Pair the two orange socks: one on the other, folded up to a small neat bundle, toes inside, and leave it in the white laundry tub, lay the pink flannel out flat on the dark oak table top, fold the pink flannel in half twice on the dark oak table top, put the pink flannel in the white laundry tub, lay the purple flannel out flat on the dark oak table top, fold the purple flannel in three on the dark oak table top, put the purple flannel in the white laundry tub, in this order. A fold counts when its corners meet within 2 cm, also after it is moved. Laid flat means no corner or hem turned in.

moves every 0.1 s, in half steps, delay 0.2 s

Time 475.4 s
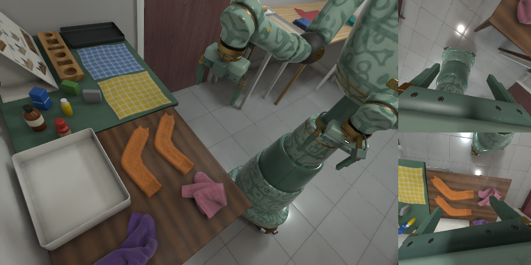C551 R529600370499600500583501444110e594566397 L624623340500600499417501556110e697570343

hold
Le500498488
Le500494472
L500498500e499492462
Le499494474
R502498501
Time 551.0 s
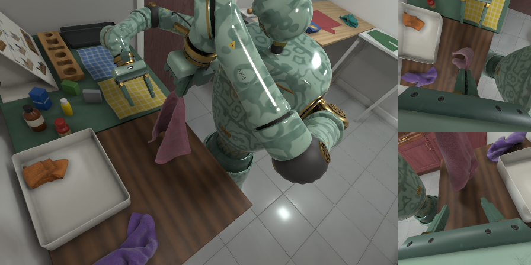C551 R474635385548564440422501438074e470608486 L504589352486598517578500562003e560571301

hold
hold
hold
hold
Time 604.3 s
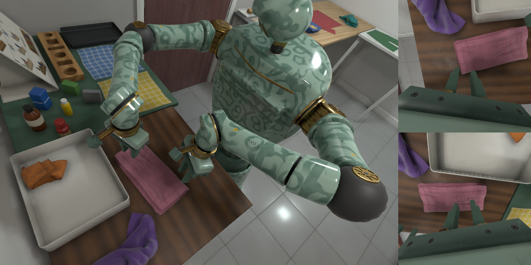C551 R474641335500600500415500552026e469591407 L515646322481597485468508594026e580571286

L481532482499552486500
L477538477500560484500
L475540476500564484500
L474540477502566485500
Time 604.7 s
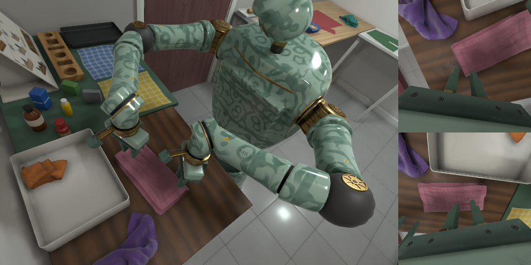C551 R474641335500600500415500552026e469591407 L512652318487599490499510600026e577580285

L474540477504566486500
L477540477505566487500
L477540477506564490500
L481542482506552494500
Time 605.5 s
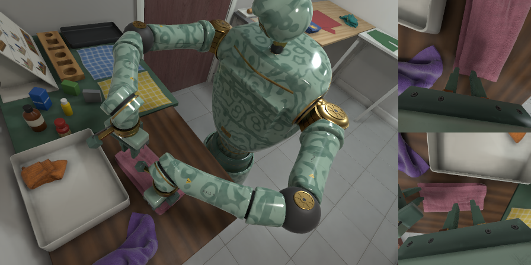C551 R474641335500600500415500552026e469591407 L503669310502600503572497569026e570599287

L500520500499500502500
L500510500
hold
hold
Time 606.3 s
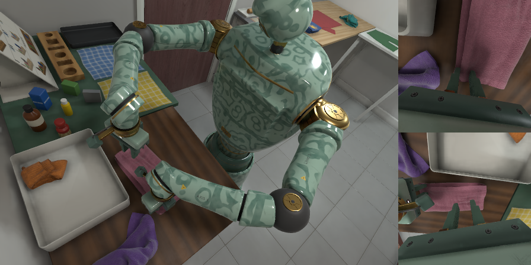C551 R474641335500600500415500552026e469591407 L502677310502600503575496566016e569604288

L500500500500500500494
hold
L502500501
hold
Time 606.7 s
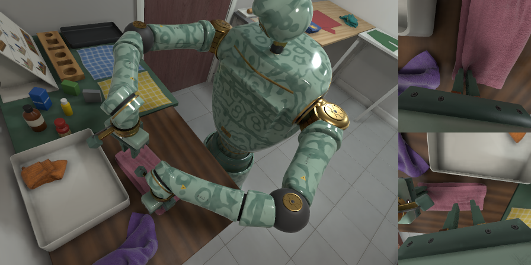C551 R474641335500600500415500552026e469591407 L502677309503600503575496566006e569604288

hold
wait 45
L502496501502500497500
L502492501506500494500
L500486500509500489500
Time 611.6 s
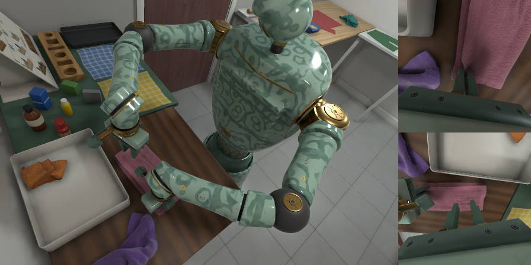C551 R474641335500600500415500552026e469591407 L502676310503600503575495566005e568604288

L501480498512500484500
L501482498513500482500
L500490500512500484500
L498498499508500491500
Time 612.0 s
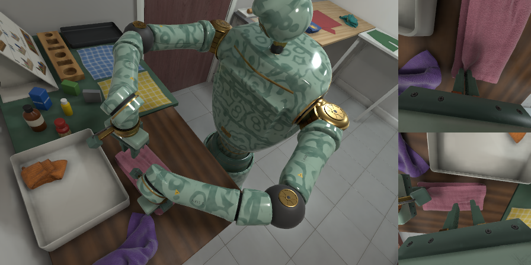C551 R474641335500600500415500552026e469591407 L502673309514598512574482565005e565603291

L497504498503500495500
hold
L500500500500500500500
hold
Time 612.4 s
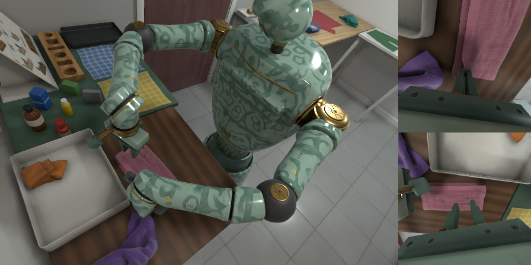C551 R474641335500600500415500552026e469591407 L502673309519597516572476565005e562604293

hold
L502500501
L502500501500500500521
L497496498
L494490494
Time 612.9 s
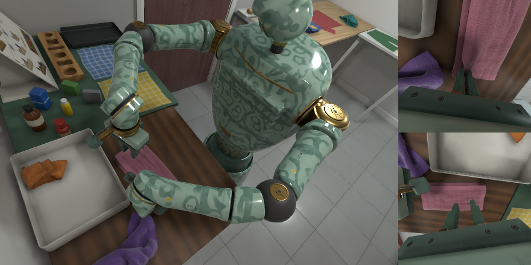C551 R474641335500600500415500552026e469591407 L502674309519597516572476565005e562604293

L491476492
L489462491497496501500
L497452498493484503500
L509450508489472507500
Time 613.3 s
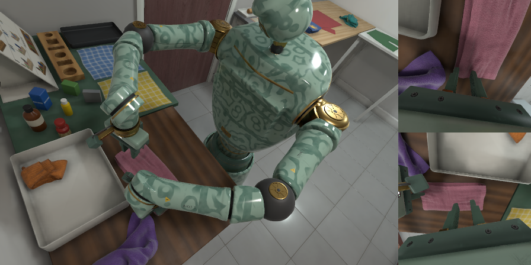C551 R474641335501600500415500552026e469591407 L500670307518597516572476565026e561601294

L523456516482456510500e540446468
L532464524479442511500e543440470
L536468529480436514500
L536470529483434518500
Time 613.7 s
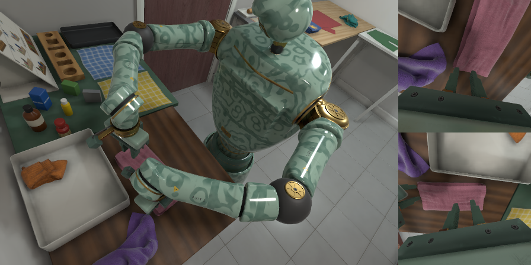C551 R474641335501600500415500552026e469591407 L503661309509599508554488583026e569591288

L539470528486434520500
L539470528488434521500
L535470528491438523500
L531474526494442522500
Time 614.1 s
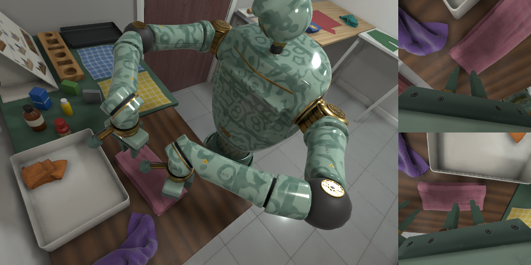C551 R474641335501600500415500552026e469591407 L510654315493600496509505600026e577579285

L525480520497456517500
L518486513498472511500
L508492507499486506500
L503498502
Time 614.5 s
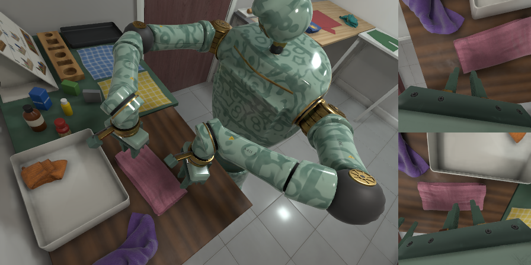C551 R474641335501600500415500552026e469591407 L516649320481597487471508595026e581571286

hold
hold
R511508490501502503512 L502506501502496501512
R524518475500506504500 L503514502501490505500
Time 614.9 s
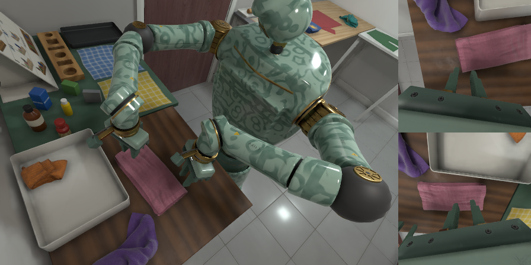C551 R474641335501600500415500552026e469591407 L517649320480597485467508594026e581570286

R541534455499512506500 L506524501501482510500
R556546438499516509500 L508534502502476513500
R566554425498518511500 L509540501502472515500
R569556420498518511500 L511542502501472517500
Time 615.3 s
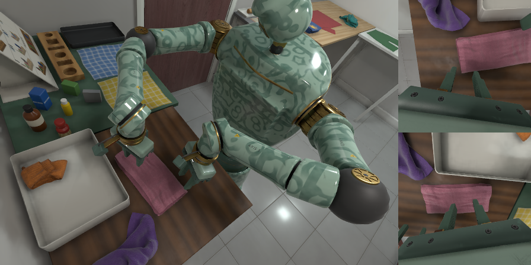C551 R480647328497600500418498557038e475595398 L518653321477596484458505591038e581573285

R568558422497518512500 L511544502503472518500
R565558427496518511500 L508544502504474516500
R552556440495514509500 L508546502503478514500
R537554457496510507500 L505546503503486511500
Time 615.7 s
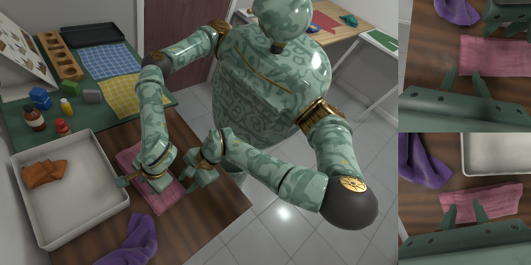C551 R495659311491600500427493568038e493602381 L519663321468593480440497580038e580579284

R521552477 L503548502501492505500
R507550492 L502548501
R501538498 L501536503
R500524500 L501524503
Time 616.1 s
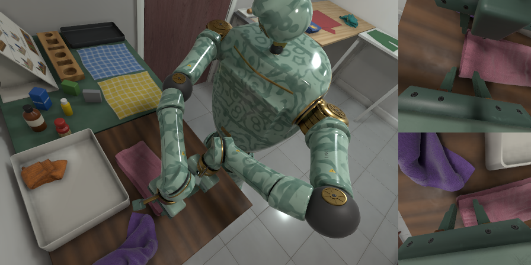C551 R502671304487599500432492573038e505609376 L520673321465591478433492574038e578588283

L502510501
R500508500500500500497
R500508500498502499496
hold
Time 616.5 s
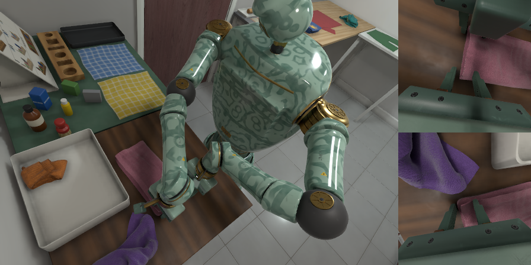C551 R501675304487599499432491573039e507610375 L520677321464591478433491574038e578591283

hold
R502508501501500498503
hold
hold
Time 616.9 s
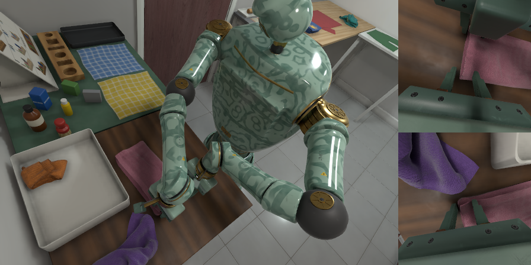C551 R501675304487599499432492573035e506610376 L520677321464591478433491574038e578591283

R500508500
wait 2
R500508500498500499490 L503506499501500498462
R500508500498500499490
R500508500500500500490
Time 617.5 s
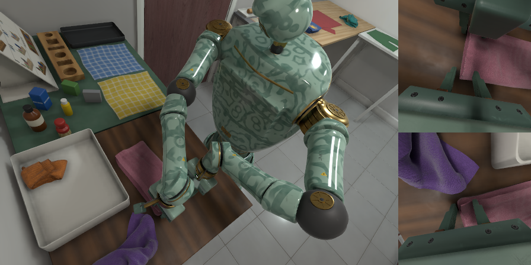C551 R502675304487599499432491573037e506610376 L520677321464591478433491574038e578591283

R501508498501500498490
R501508498499500497490
R503508499498500499491 L501508498
R502508501498500499491
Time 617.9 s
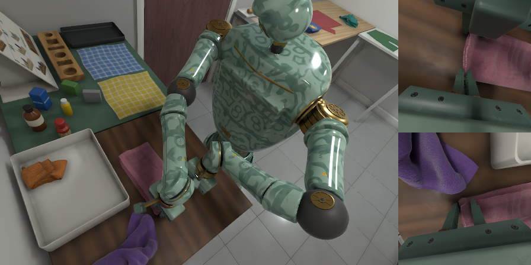C551 R501675304487599500432491573019e507610375 L520677321464591478433491574005e578591283

R501510498499500497494
R501510498499500497494
R501510498498500499495
hold
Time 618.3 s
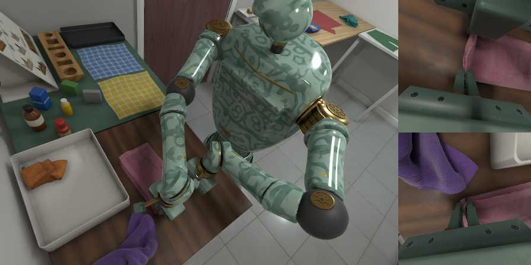C551 R501675304487599499432491573009e506610376 L520677321464591478433491574005e578591283

hold
R498502503499500497500 L499498502499500497500
R492490509496500495500 L493488508496500495500
R481474521493500491500 L480470518492500493500
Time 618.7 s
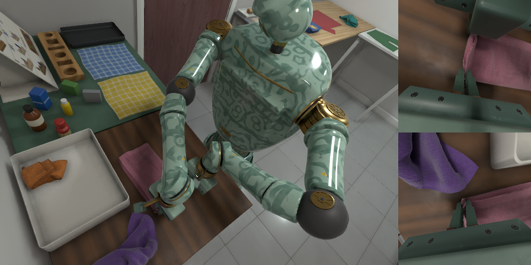C551 R501675304487599499432492573008e505610376 L520676321464591478433491574005e577590283

R471456534492500490500e420488548 L470454531492498490500
R462448547493500491500e416486559 L460448544493498491500
R453452556493500491500 L452452553494498494500
R451464559492500490500 L446462556492498493500
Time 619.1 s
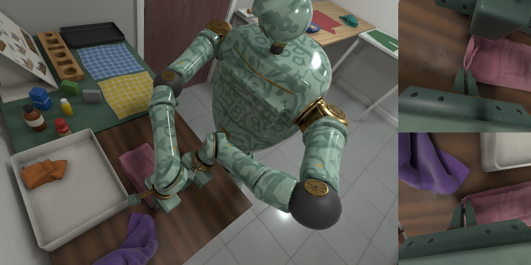C551 R497668308492599494432499573007e489608385 L515669326469591474432498573005e567582290

R451476559488500488500 L446472556491498492500
R461486546490500489500 L457482544492498493500
R474492531493498491500 L473490530493498496500
R490496513 L487496513497500498500
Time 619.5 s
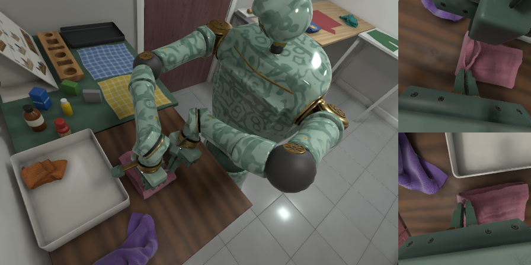C551 R487661319497599487432508573007e476607398 L505663336474591469431505572005e556577302

R497498505499500497500
hold
hold
hold
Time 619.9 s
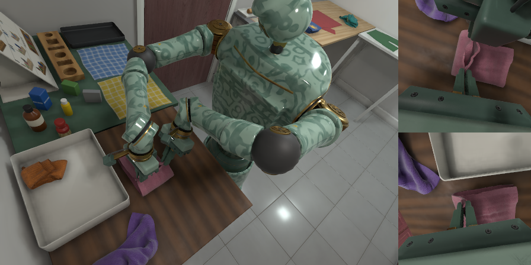C551 R483660323501599484432513572007e472608404 L501661340476591466431509571005e552576307

hold
hold
L501500498
hold
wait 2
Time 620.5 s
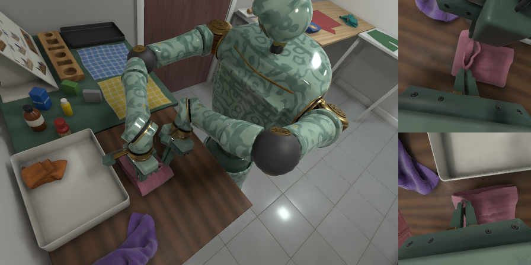C551 R483660323502599484432513572007e472608404 L501661340476591466431508571005e552577307

R493500512495500497500 L492500514498498496500
R479504527489500491500 L480502530492498493500
R460510548482500483500 L462508552487496490500
R449514563478498478500 L448512564483496485500
R444520567477498479500 L442518570483496485500e446546610
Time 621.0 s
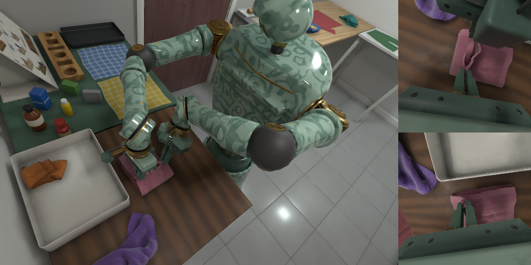C551 R480660327506598479432519571007e467611413 L498662344480590463430513570005e546577317

R446524563481500482500 L443522568486498489500e458576594
R457526553487500487500 L452524557492500493500e472594567
R467524541492500493500 L463522543495500497500e490620536
R482520522 L479520520e499604513
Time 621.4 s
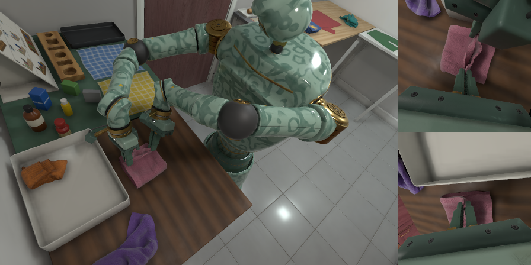C551 R467665340519592465436539566007e463619434 L485666358490587452430528566004e536592337

R493516508 L493518503499498502500e503560502
L501510498e504524498
hold
hold
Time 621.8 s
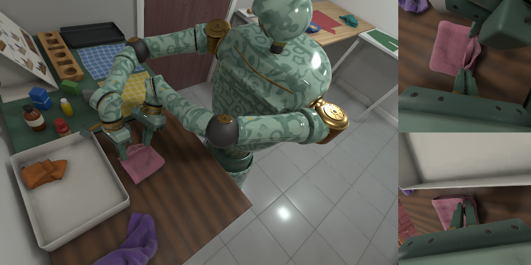C551 R463669344521591463436541565007e463621437 L482670363491587451430529565004e536606339

L500500500
hold
hold
R500496504500500500519 L498496503502502504522
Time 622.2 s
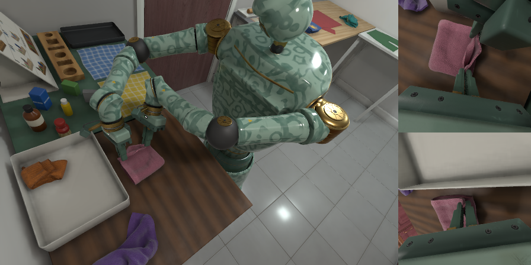C551 R463669344521591463436541565007e463620437 L481670363491587451430529565004e536607339

R495492509 L493490508508502507500
R491478511 L491476511511502509500
R488464512 L495462509515504509500
R493456508503500502500 L511452490516504507500
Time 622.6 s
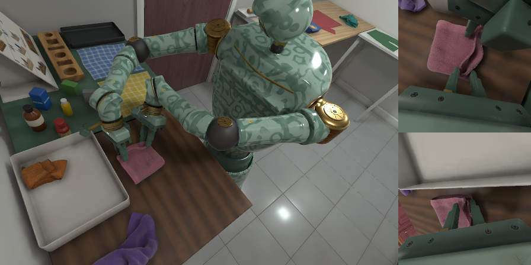C551 R462668345521591463436541565026e462619438 L480669364488588455430525567026e537605336

R501458503508500502500 L528450468518502506500
R508470498510498503500 L549456441520502502500
R510480494511498504500 L567464423521502501500
R513486494513500505500 L573470416523502500500
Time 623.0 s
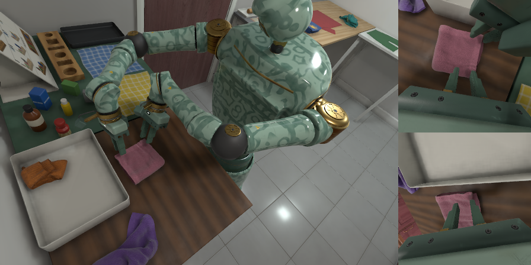C551 R462659347519592466436538567026e461614437 L484659360482592466431512571026e542600319

R513488494515500506500 L577472413523502500500e589506381
R513486494513498505500 L577472413523502500500e602512391
R513486494513500505500 L576472412522502499500e610512405
R516486493513500505500 L573472413522502499500e615510420
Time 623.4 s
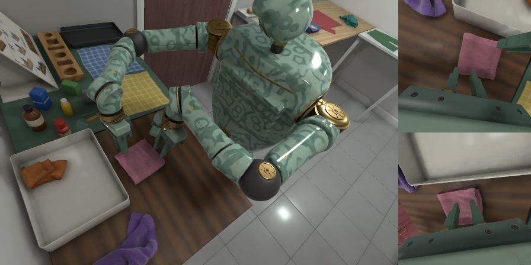C551 R464657345516596476434528569026e461609431 L499653342480596483432499573026e561600294

R517486494515500506500 L567474412521504496500e616512434
R523482497514502508500 L540476405517508494500
R531478500514504508500 L513480400513514494500
R538476502514504508500 L483482396509518493500
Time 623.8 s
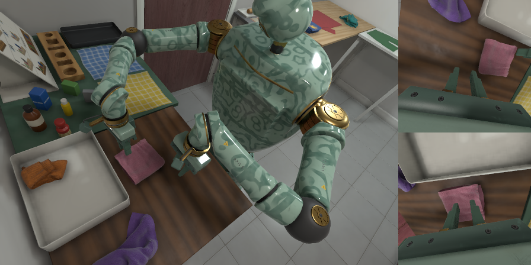C551 R468654344511598485433518572026e462604424 L514647323480598499434487574026e585602280

R546472502514506508500 L464484392505522491500
R545472503513506510500 L457484396502522492500
R540474503511506509500 L461486405501520494500
R534480502509504505500 L470488429502516497500
